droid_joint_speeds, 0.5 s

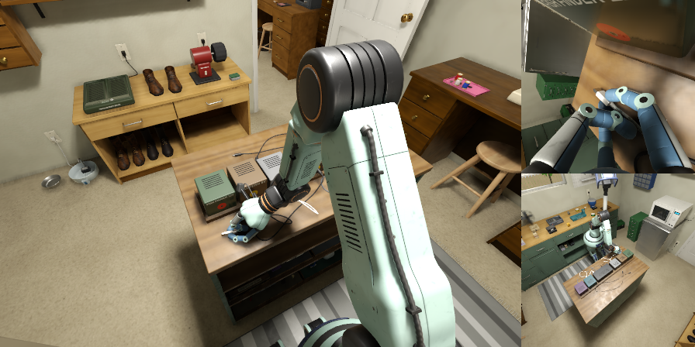R joints 10 35 126 -100 -48 -163, 391 112 871, 13 71 -69, -14 -68 -72, 15, tips 0 28 103, 9 -1 143, -10 -1 143. Torso joints 278. Base. Camera 43 176 1527, 60 -28 -75, -43 -90 0

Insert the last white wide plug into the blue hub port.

[-0.02, 0.02, 0.00, 0.04, 0.01, -0.02, 0.91, 0.000, 0.000, 0.000, 0.000, 0.000, 0.000, 0.000, 0.000, 0.000, 0.000, 0.000, 0.000, 0.000]
